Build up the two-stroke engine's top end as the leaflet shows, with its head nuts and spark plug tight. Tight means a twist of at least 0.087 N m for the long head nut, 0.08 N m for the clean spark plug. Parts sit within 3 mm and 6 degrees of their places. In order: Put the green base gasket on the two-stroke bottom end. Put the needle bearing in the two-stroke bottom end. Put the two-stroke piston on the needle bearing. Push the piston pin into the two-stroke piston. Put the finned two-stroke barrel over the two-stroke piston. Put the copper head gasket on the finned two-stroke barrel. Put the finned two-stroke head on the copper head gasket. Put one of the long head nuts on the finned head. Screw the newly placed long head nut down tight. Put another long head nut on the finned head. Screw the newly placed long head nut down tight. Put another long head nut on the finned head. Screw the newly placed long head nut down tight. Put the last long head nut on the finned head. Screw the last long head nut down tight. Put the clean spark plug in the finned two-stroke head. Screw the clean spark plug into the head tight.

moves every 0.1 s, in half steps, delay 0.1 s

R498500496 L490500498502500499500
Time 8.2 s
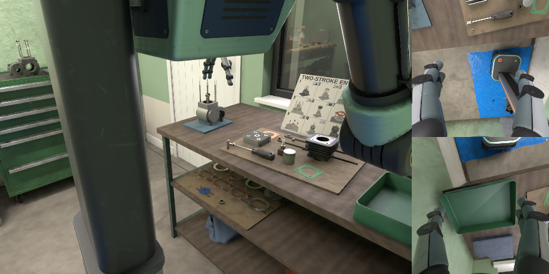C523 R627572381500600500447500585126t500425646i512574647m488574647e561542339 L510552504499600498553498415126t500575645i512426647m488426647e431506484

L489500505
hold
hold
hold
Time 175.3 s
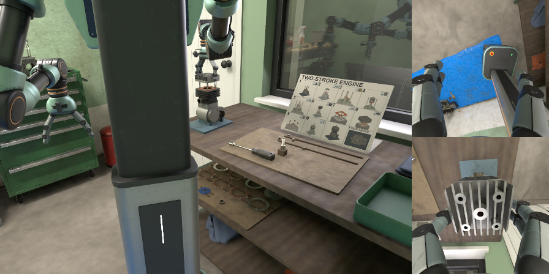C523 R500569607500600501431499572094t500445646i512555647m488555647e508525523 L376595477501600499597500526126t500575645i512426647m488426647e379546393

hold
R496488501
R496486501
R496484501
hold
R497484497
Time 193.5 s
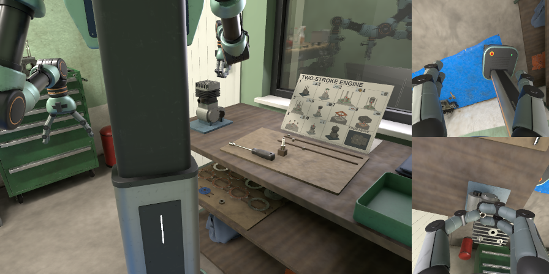C523 R516569604500600500456500410000t500491629i512507631m488506631e518526521 L376595477501600499597500526126t500575645i512426647m488426647e379546393

R447494518506476500500
R470498511508486499500
R487496505
hold
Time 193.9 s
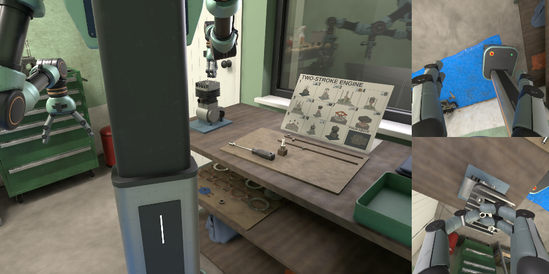C523 R508572607501600500470500405000t500491629i512507631m488506631e512525523 L376595477501600499597500526126t500575645i512426647m488426647e379546393

hold
hold
hold
hold
hold
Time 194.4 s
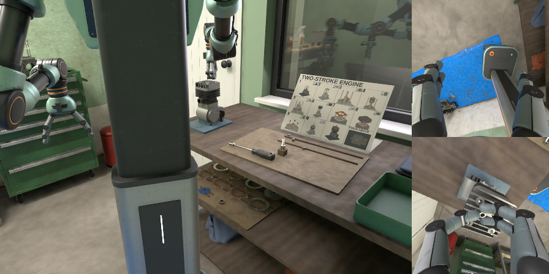C523 R507573607501600500470500405000t500491629i512507631m488506631e512525523 L376595477501600499597499526126t500575645i512426647m488426647e379546393

hold
R494476507
R496476506
R506474504509498501500
R516476502510498503500
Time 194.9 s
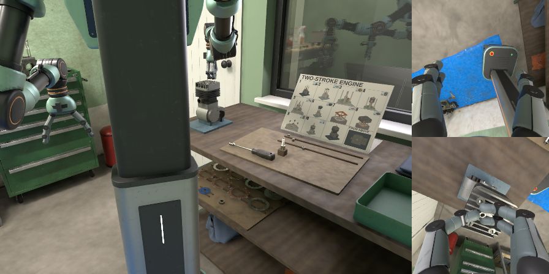C523 R508573607501600500470500405000t500491629i512507631m488506631e513525523 L376595477501600499597499526126t500575645i512426647m488426647e379546393

R512478504
R502480506
R492480507
R492482507
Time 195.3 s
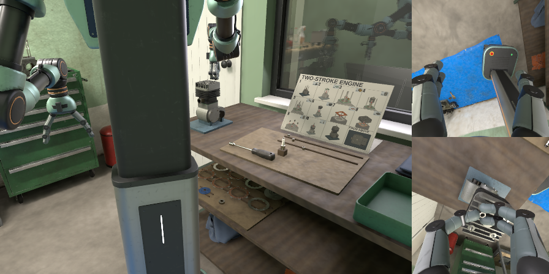C523 R511574607500600500470500405000t500491629i512507631m488506631e515525523 L376594477501600499597500526126t500575645i512426647m488426647e379546393

R491482505
R493482505
R494480507
R494478507509506501500
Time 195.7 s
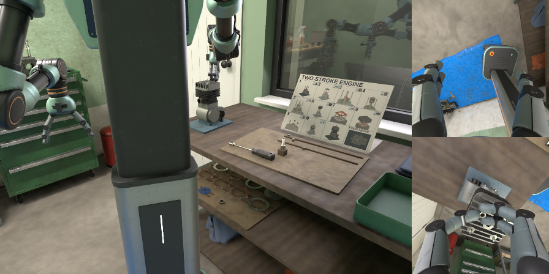C523 R511575607500600500470500405000t500491629i512507631m488506630e515525522 L376595477501600499597500526126t500575645i512426647m488426647e379546393

R494476507509544501500
R496474506509588501500
R496474506510610503500
R495474504510614503500
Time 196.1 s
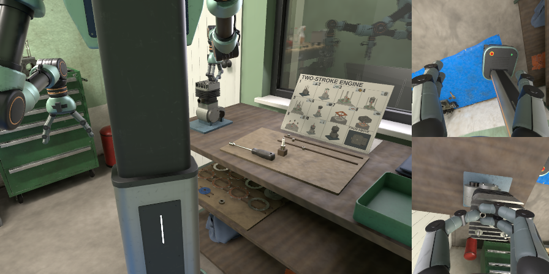C523 R511576606500600500425500434000t500491629i512506631m488506631e515526522 L376595477501600499597499526126t500575645i512426647m488426647e379546393

R495474504510614503500
R493474505507614502500
R493476503507616502500
R491474504510616503500
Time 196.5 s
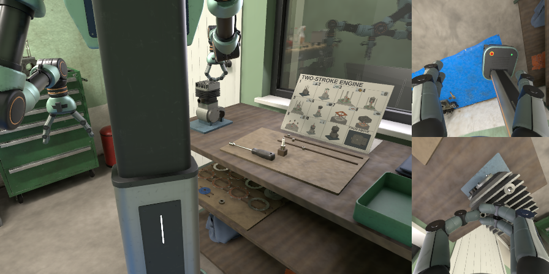C523 R511576606500600499401500512000t500491629i512506630m488506630e515526522 L376594477501600499597500526126t500575645i512426647m488426647e379546393

R491474505510614503500
R491476505508616503500
R491476505507618502500
R490476506509614501500
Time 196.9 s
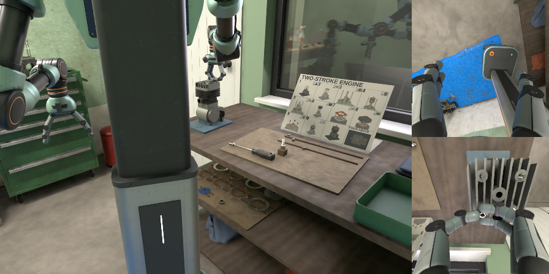C523 R511576605500600500443500582000t500491629i512506630m488505630e515526522 L376594477501600500597499526126t500575645i512426647m488426647e379546393

R490476508509616501500
R490476508508614503500
R490476508508616503500
R491476510509614501500
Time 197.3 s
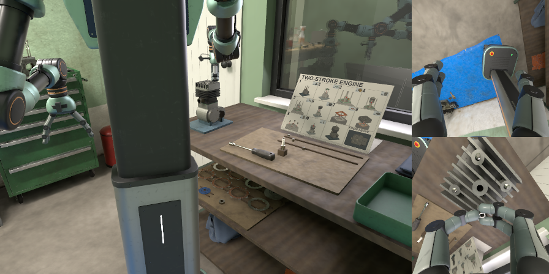C523 R510576605499600500524501597000t500490629i512505630m488505630e515527521 L376594477501600499597500526126t500575645i512426647m488426647e379546393

R491476510509616501500
R491474510510614503500
R494474511510616503500
R494474511508614503500
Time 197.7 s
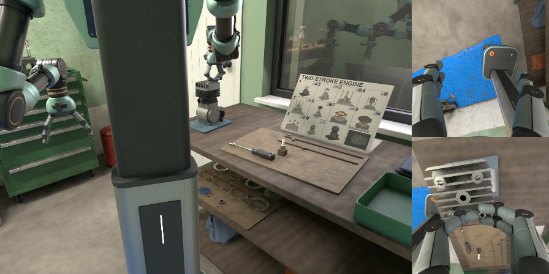C523 R510576605500600500589500546000t500490629i512505630m488505630e515527521 L376595477501600499597500526126t500575645i512426647m488426647e379546393

R494474511508614503500
R494474513509616501500
R496474512509616501500
R496472512510616503500
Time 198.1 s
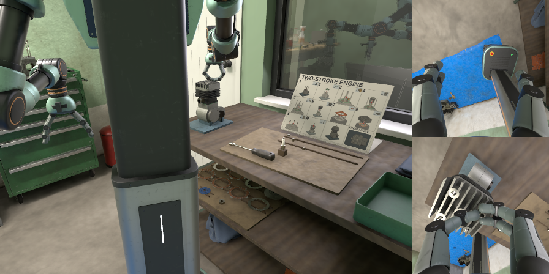C523 R510576606500600500593500463000t500491629i512506630m488505630e514526522 L376594477501600500597499526126t500575645i512426647m488426647e379546393

R498472511510614503500
R497472510510608503500
R497472508509576501500t500500499i500502500m500501500
R497472508509536501500t500496500i500506500m500506500
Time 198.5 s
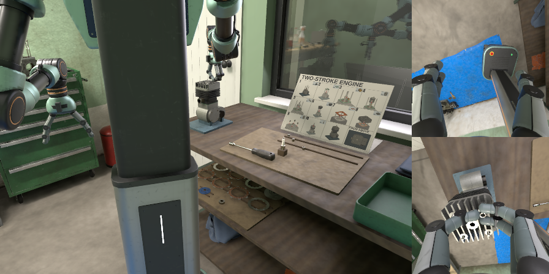C523 R510576607500600500545500411000t500491629i512506630m488506630e514526522 L376595477501600499597500526126t500575645i512426647m488426647e379546393

R496474506509510501500t500494500i500508500m500508500
R496474506509502501500i500508500m500508500
Rm500506500
R492472507m500503500
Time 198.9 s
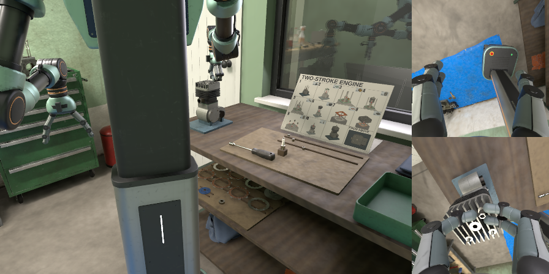C523 R511576607500600500540500408012t500485629i512514630m488514630e515525522 L376594477501600499597500526126t500575645i512426647m488426647e379546393

Ri500500501m500501500
Rm500499500
R490472506
R490470506
hold
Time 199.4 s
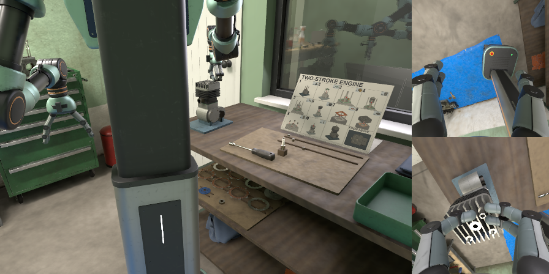C523 R510576607500600500540500408013t500485629i512514631m488515630e514525522 L376595477501600499597499526126t500575645i512426647m488426647e379546393

hold
hold
R491474505510450498500
R491474504510402498500
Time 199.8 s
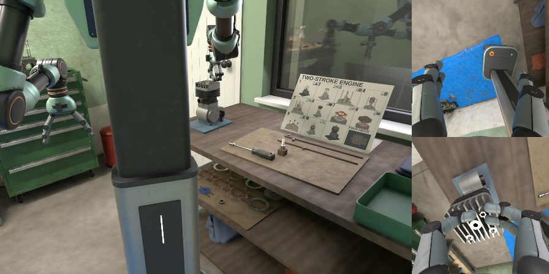C523 R510575607500600500551500414013t500485629i512514631m488514630e514526522 L376594477501600499597500526126t500575645i512426647m488426647e379546393

R493476503508382499500
R494476502507380497500
R493476503509378496500
R493476503510380498500
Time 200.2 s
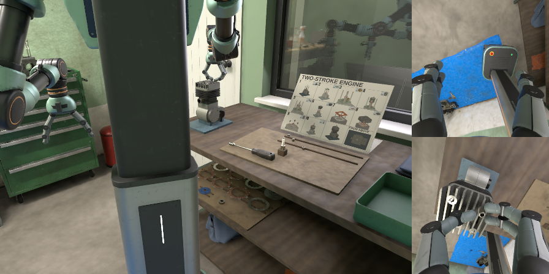C523 R510575606500600500599500483013t500485629i512514631m488514630e514526522 L376594477501600499597500526126t500575645i512426647m488426647e379546393

R494478502508380499500
R496478501507378497500
R496478501507380497500
R497476503508378499500
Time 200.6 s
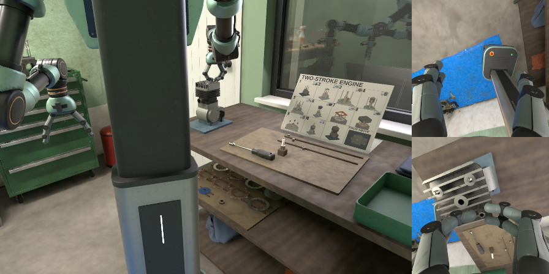C523 R510576606500600500576500565013t500485629i512514631m488514630e514527521 L376594477501600499597500526126t500575645i512426647m488426647e379546393

R498476505508384499500
R498476505508382499500
R497476508510382498500
R497474510510382498500
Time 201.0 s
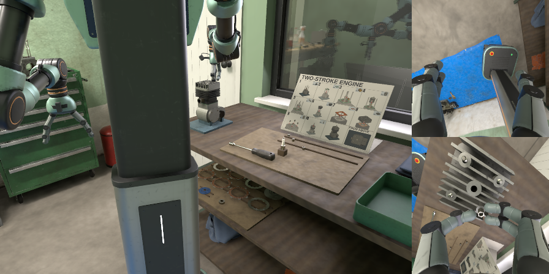C523 R511576606499600500503500600013t500485629i512514631m488514630e515526521 L376594477501600499597500526126t500575645i512426647m488426647e379546393

R495474510509386496500
R494474511509386496500
R492474512510382498500
R490472512510380498500
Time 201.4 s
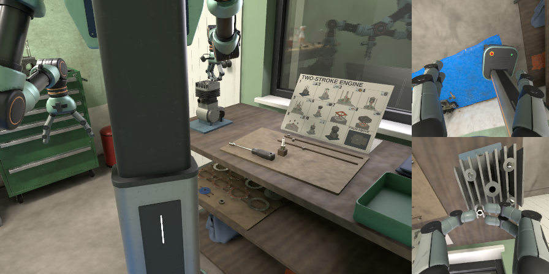C523 R511575607500600500428499569013t500485629i512514631m488514630e515526522 L376595477501600499597499526126t500575645i512426647m488426647e379546393

R490472512509380496500
R487470511509378496500
R486470508510380498500
R487472505510380498500
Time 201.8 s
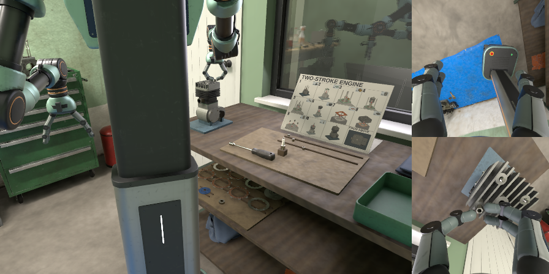C523 R510575608500600500400500490013t500485629i512514631m488514630e514525523 L376594477501600499597500526126t500575645i512426647m488426647e379546393

R487474505510378498500
R489474504510380498500
R490472502510380498500
R489474500510380498500t500501500i500498499m500499500
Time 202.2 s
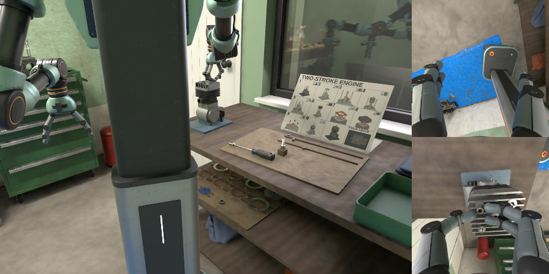C523 R509576607499600500443499418013t500485629i512514631m488514630e514525523 L376594477501600499597500526126t500575645i512426647m488426647e379546393

R490474502510408498500t500505500i500494499m500495500
R493474505510448498500
Rt500504500i500495500m500495500
R494476507509494501500t500499500i500501500m500495500
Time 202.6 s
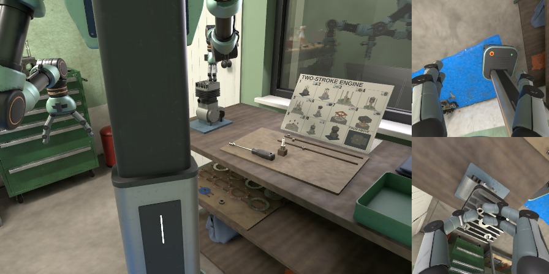C523 R509575606500600500483500401005t500489630i512511631m488510630e514526522 L376594477501600499597499526126t500575645i512426647m488426647e379546393

Rm500495500
Rt500500499i500498499m500498500
Rt500508496i500491496m500496497
Rt500515490i500486492m500491493
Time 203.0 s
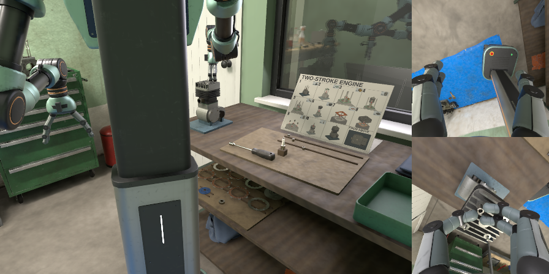C523 R509575606499600500484500401003t500489629i512511631m488506630e514526522 L376594477501600499597500526126t500575645i512426647m488426647e379546393

R494474507508514499500t500513492m500492494
R495474508509556501500i500486493m500494497
R495472510510596503500t500513492i500485492
R495472510510614503500t500513491i500484491m500496498
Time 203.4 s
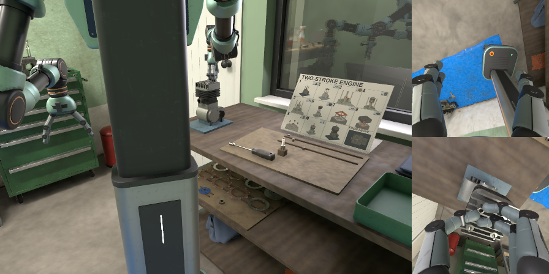C523 R509575607500600500448500415000t500491629i512512631m488500626e514525523 L376595477501600499597499526126t500575645i512426647m488426647e379546393

R495472510510616503500t500515489i500482490m500494497
R497472508510616503500t500516487i500481488m500493495
R497470508510620503500t500517487
R496470506508620503500t500518487i500479488m500492495
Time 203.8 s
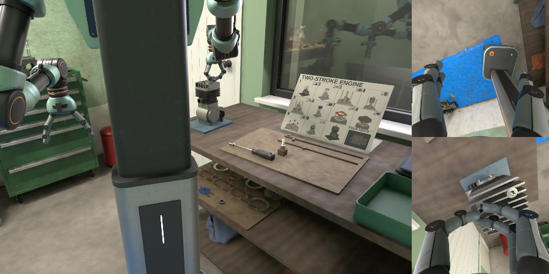C523 R510575608500600501404500473000t500491629i512512632m488499627e514525523 L376594477501600499597500526126t500575645i512426647m488426647e379546393

R496472506508620503500
R493472505510618503500
R493472505510616503500
R493474503510616503500
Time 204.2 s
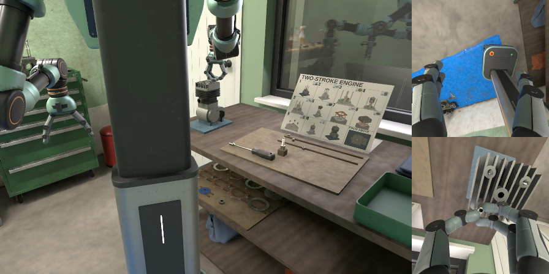C523 R512575607500600500424500566000t500491630i512511632m488498627e515525523 L376594477501600499597500526126t500575645i512426647m488426647e379546393

R491474504510616503500
R491476504510616503500
R488476502510616503500
R488478502510612503500
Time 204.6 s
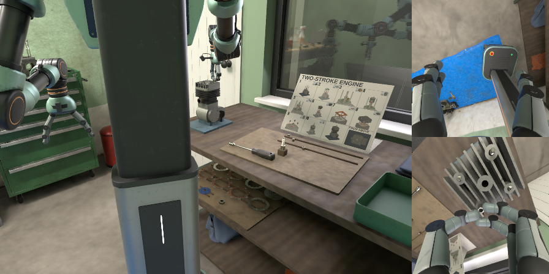C523 R512575606500600500500500600000t500491630i512511632m488498627e516526522 L376594477501600500597500526126t500575645i512426647m488426647e379546393

R489478504510612503500
R487478505507612502500
R487480505507612502500
R487480505507612502500
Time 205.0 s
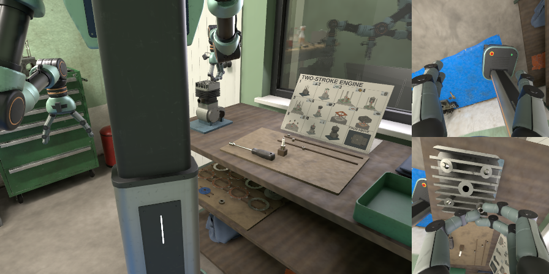C523 R511575604500600499573500569000t500491630i512511632m488498627e516527521 L376594477501600500597499526126t500575645i512426647m488426647e379546393

R488480507509614501500
R488482507507614502500
R488482509507618502500
R488482509507616502500
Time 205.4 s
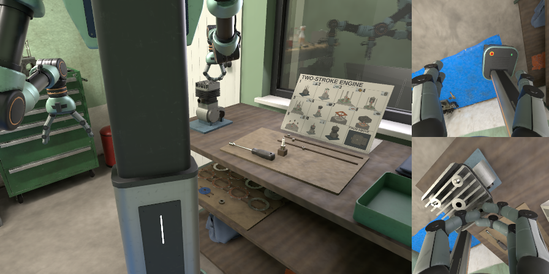C523 R510575604500600500599500490000t500491630i512512632m488498627e515527521 L376595477501600500597499526126t500575645i512426647m488426647e379546393

R489482511509616501500
R489480511507616502500t500519486i500478486
R492480512508616503500t500516489i500481489
R493480509507586502500t500507496i500491496m500497498
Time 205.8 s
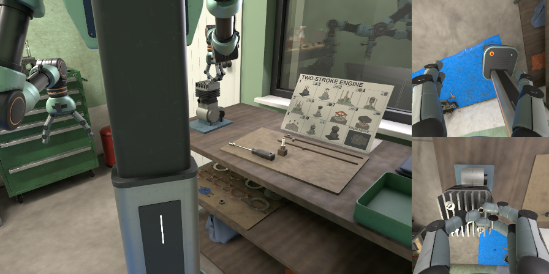C523 R509575605500600500558500418000t500491630i512512632m488498627e514527521 L376595477501600499597500526126t500575645i512426647m488426647e379546393

R494480507509544501500t500499500i500499500m500501500
R496480506509514501500t500498500i500502500m500502500
Rt500496500i500503500m500503500
Rt500495499i500504499m500504499
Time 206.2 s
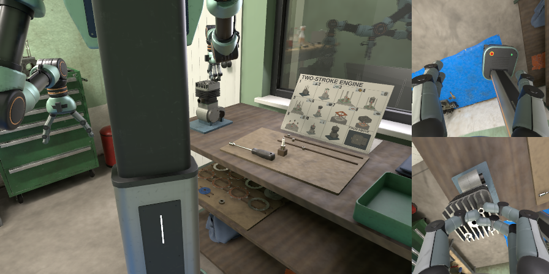C523 R509575606500600501540501408001t500489630i512513633m488500628e514527521 L376594477501600499597500526126t500575645i512426647m488426647e379546393

R493480503506498500500t500495499i500505498m500512501
Rt500497500i500501499m500512503
Ri500499499
R495478504508496499500m500505502
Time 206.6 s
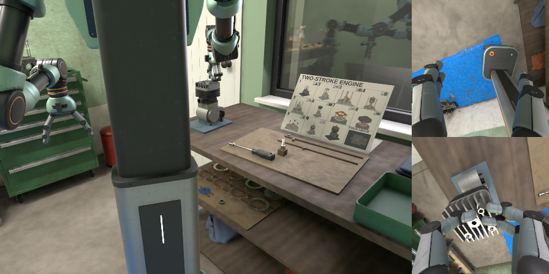C523 R509576605500600500540500408012t500485630i512516631m488512630e514527521 L376594477501600499597499526126t500575645i512426647m488426647e379546393

R496478501508460499500
R497480499508414499500
R499480498506386500500m500501500
R500480500506378500500
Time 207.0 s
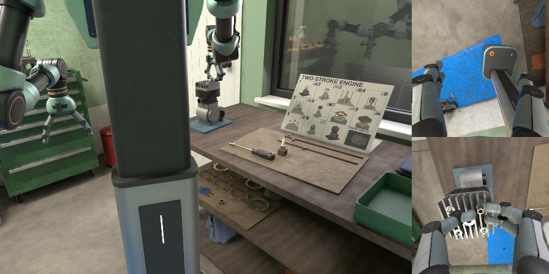C523 R509576605500600500579500439013t500484630i512515631m488514630e515527521 L376594477501600499597500526126t500575645i512426647m488426647e379546393

R499480503507378497500
R499480503507382497500
R499480503508386499500
R500480504508384499500
